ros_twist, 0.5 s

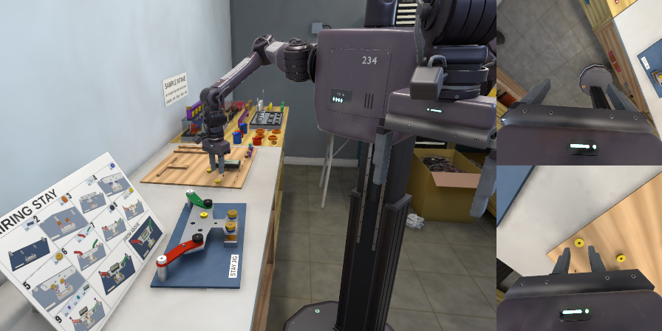R 182 -534 932, 0 0 -100, 13 -99 0, 34. L 460 302 1248, 0 0 -100, 0 -100 0, 110. Base. Camera 880 429 1441, -62 -69 -39, -74 67 -2

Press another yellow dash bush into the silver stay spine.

right_twist: {linear: {x: 0.001, y: 0.000, z: -0.025}, angular: {x: 0.00, y: 0.00, z: 0.00}}
right_gripper: {position: 0.034}
left_twist: {linear: {x: 0.000, y: 0.001, z: 0.000}, angular: {x: 0.00, y: 0.00, z: 0.00}}
left_gripper: {position: 0.110}
cmd_vel: {linear: {x: 0.000, y: 0.000}, angular: {z: 0.000}}
